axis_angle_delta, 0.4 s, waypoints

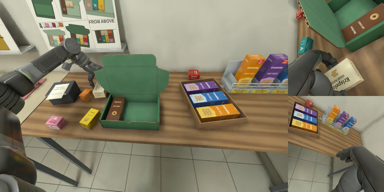R 264 -283 291, 0 0 -100, 100 0 0, 96, tips 15 -12 123, 21 106 124, 4 106 125, -13 107 122, -28 104 102. L 496 493 63, -8 15 -99, -46 87 17, 54, tips 15 -12 125, 24 -81 126, 6 -81 125, -10 -40 61, -21 -40 55. Base. Head 26 36. Camera 151 39 471, 63 35 -70, 43 -90 -7

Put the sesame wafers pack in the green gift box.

right position: 0.0 0.0 0.0; thumb: 0.0 0.0 0.0; index: 0.0 0.0 0.0; ring: 0.0 0.0 0.0
left position: -0.1 0.0 2.8; rotation: -0.18 0.98 -0.06 0.1; gripper: 3.9; thumb: 0.0 -1.5 -0.1; index: 0.0 0.7 0.0; middle: 0.0 0.9 -0.1; ring: 0.0 0.0 -0.3; little: 0.0 0.0 -0.2
base: 0.0 0.0 0.0
